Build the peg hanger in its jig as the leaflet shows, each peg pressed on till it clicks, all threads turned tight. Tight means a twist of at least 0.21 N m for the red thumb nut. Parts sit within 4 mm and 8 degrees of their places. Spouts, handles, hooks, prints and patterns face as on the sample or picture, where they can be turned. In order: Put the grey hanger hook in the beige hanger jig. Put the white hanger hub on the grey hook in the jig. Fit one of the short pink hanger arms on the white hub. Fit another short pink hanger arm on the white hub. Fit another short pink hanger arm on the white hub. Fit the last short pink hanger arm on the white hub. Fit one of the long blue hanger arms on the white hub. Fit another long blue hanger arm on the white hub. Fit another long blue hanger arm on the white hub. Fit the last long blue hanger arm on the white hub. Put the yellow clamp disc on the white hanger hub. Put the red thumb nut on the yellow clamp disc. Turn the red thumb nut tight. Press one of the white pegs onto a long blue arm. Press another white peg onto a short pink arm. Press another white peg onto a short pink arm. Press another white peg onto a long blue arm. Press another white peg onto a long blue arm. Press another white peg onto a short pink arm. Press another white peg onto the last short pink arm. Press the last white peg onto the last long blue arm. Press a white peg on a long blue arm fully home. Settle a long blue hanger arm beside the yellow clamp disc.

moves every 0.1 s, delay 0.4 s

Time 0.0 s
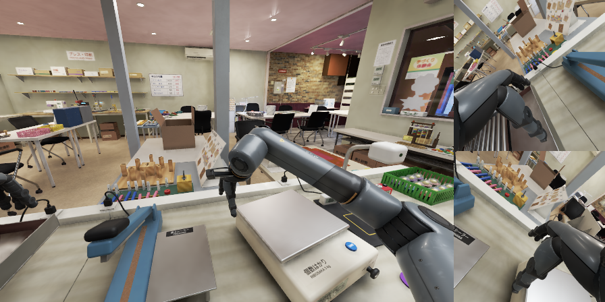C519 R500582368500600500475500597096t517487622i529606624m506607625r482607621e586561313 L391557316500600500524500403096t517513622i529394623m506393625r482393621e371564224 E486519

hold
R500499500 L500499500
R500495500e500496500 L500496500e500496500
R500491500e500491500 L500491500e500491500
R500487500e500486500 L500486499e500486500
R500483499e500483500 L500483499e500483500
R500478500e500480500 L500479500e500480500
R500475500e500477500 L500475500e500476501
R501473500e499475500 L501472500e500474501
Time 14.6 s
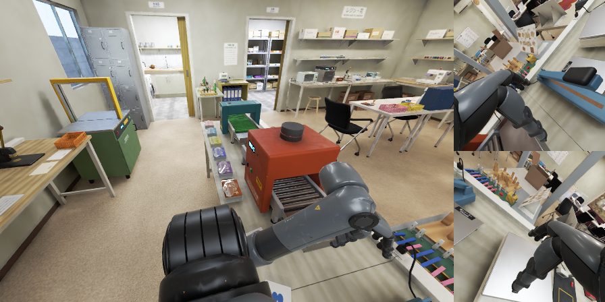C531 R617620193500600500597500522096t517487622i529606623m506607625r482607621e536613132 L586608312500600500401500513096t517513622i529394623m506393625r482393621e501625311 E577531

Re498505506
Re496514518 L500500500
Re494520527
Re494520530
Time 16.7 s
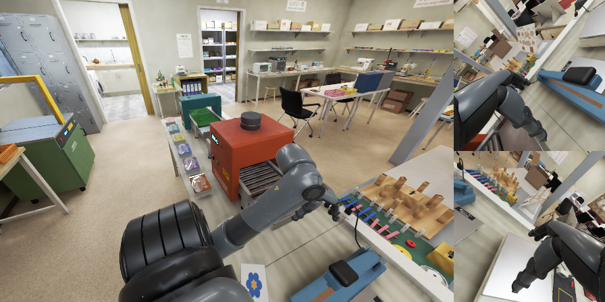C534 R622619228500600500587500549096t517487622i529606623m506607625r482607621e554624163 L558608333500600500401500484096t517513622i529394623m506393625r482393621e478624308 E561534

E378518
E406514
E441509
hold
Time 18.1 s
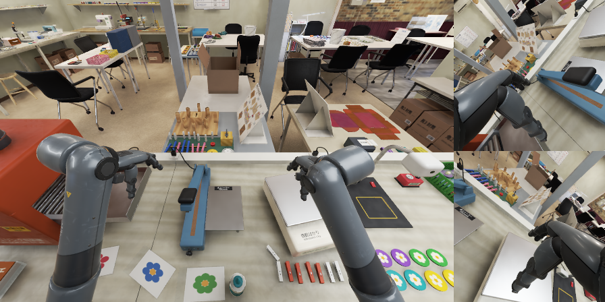C543 R559616338500600500499500600096t517487622i529606623m506607625r482607621e583620246 L436604332500600500466500406096t517513622i529394623m506393625r482393621e419621250 E500543

R497498498 B477499564
L498500498 B477499564
B479499559
B483499548
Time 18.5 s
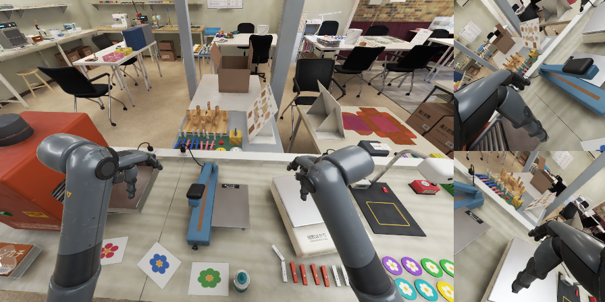C543 R559616337500600499499501600096t517487622i529606623m506607625r482607621e583620244 L436604332499600499466499406096t517513622i529394623m506393625r482393621e419621252 E500543

B488500531
R501501501 B495500513
R502501501 L502500502500500500500
B500500500
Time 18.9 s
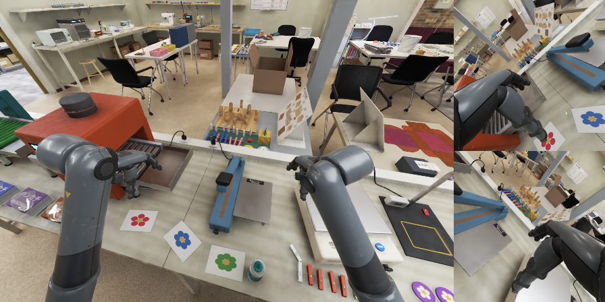C543 R559616338500600500499500600096t517487622i529606623m506607625r482607621e584620246 L436604332500600500466500406096t517513622i529394623m506393625r482393621e420621253 E500543

B499500503
B498500506
B497500509
B496500510
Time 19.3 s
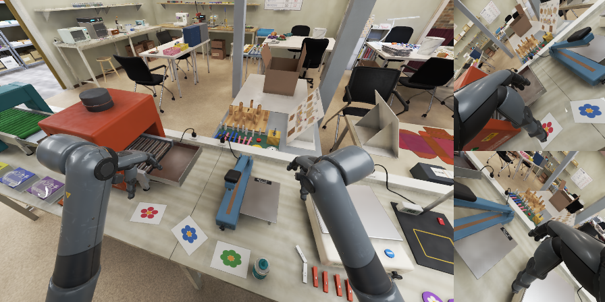C543 R559616338500600500499500600096t517487622i529606623m506607625r482607621e583620246 L436604332500600500466500406096t517513622i529394623m506393625r482393621e419621250 E500543

B496500512
B496500512
B496500514
B495500514
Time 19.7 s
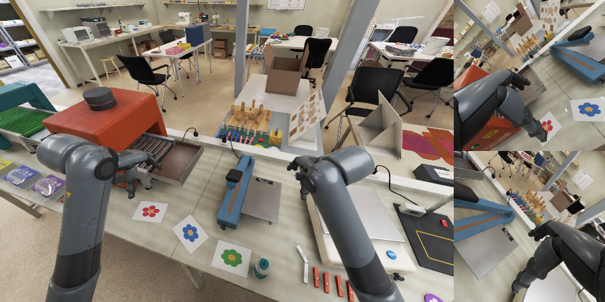C543 R559616338500600500499500600096t517487622i529606623m506607625r482607621e583620246 L436604332500600500466500406096t517513622i529394623m506393625r482393621e419621250 E500543

B494500516
B494500516
B494500517
B494500517
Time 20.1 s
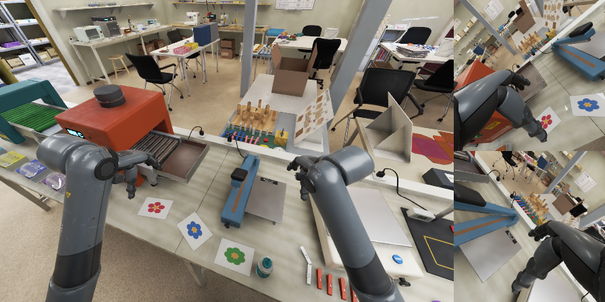C543 R559616338500600500499500600096t517487622i529606623m506607625r482607621e583620245 L436604332500600500466500406096t517513622i529394623m506393625r482393621e419621250 E500543

B494500518
B494500518
B493500518
B493500518
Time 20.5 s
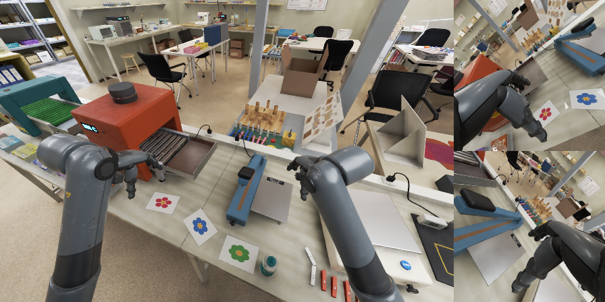C543 R559616338500600500499500600096t517487622i529606623m506607625r482607621e583620245 L436604332500600500466500406096t517513622i529394623m506393625r482393621e419621251 E500543

B494500518
B494500517
B494500516
B494500515
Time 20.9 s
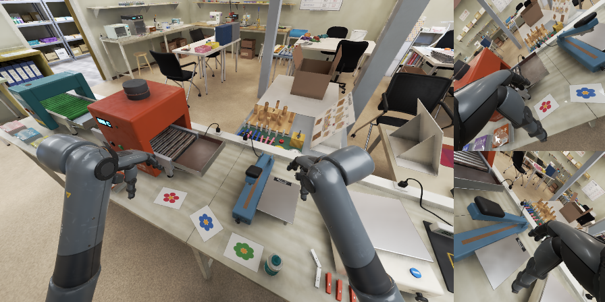C543 R559616338500600500499500600096t517487622i529606623m506607625r482607621e583620245 L436604332500600500466500406096t517513622i529394623m506393625r482393621e419621250 E500543

B495500514
B496500513
B496500512
B496500511
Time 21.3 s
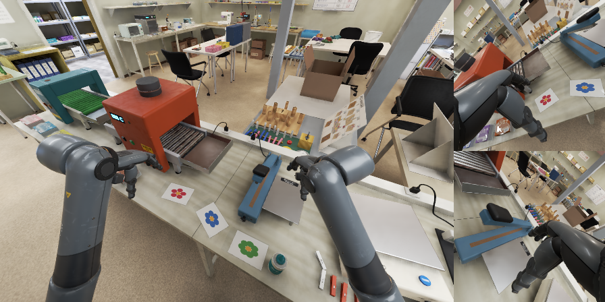C543 R559616338500600500499500600096t517487622i529606623m506607625r482607621e583620245 L436604332500600500466500406096t517513622i529394623m506393625r482393621e419621250 E500543

B496500509
B497500507
B498500506
B499500504
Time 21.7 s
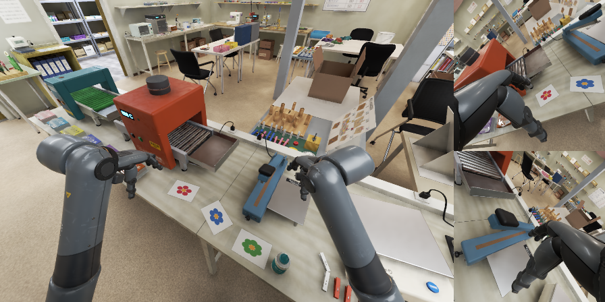C543 R559616338500600500499500600096t517487622i529606623m506607625r482607621e583620245 L436604332500600500466500406096t517513622i529394623m506393625r482393621e419621250 E500543

B499500503
hold
hold
hold
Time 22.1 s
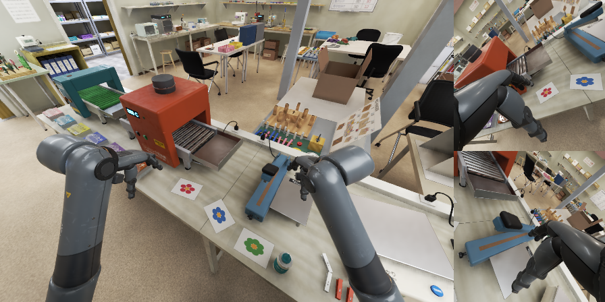C543 R559616338500600500499500600096t517487622i529606623m506607625r482607621e583620246 L436604332500600500466500406096t517513622i529394623m506393625r482393621e419621250 E500543

B500500501
B499500502
B499500503
B499500504
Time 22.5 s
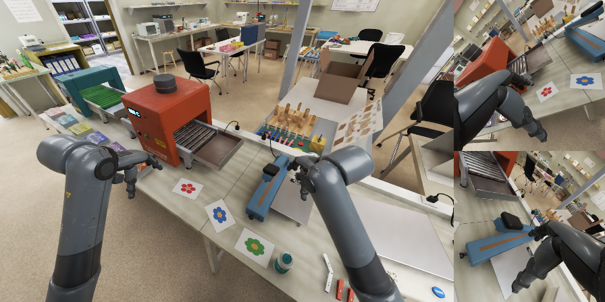C543 R559616338500600500499500600096t517487622i529606623m506607625r482607621e583620246 L436604332500600500466500406096t517513622i529394623m506393625r482393621e419621250 E500543

B499500505
B498500505
B498500505
B498500506
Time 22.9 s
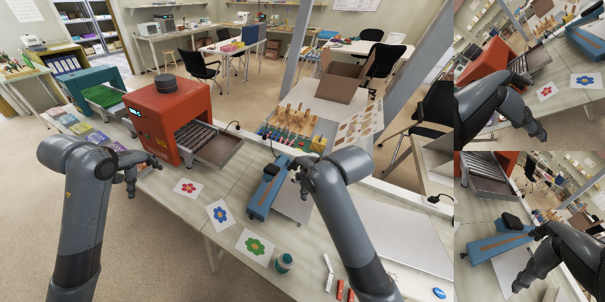C543 R559616338500600500499500600096t517487622i529606623m506607625r482607621e583620246 L436604332500600500466500406096t517513622i529394623m506393625r482393621e419621250 E500543

B498500506
B497500507
B497500507
B497500507
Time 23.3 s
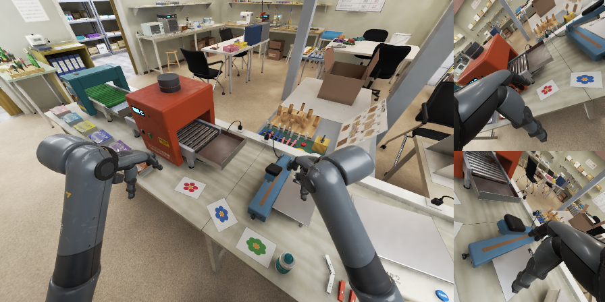C543 R559616338500600500499500600096t517487622i529606623m506607625r482607621e583620246 L436604332500600500466500406096t517513622i529394623m506393625r482393621e419621250 E500543

B498500507
B498500508
B497500509
B496500509
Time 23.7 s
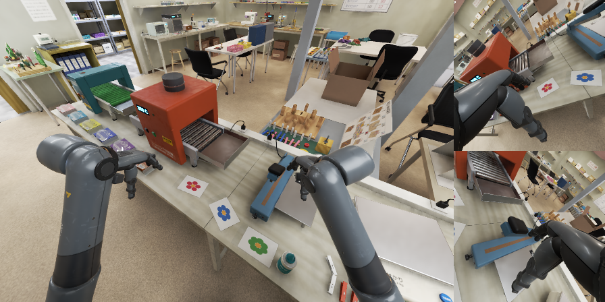C543 R559616338500600500499500600096t517487622i529606623m506607625r482607621e583620246 L436604332500600500466500406096t517513622i529394623m506393625r482393621e419621250 E500543

B497500509
B497500509
B497500509
B497500509
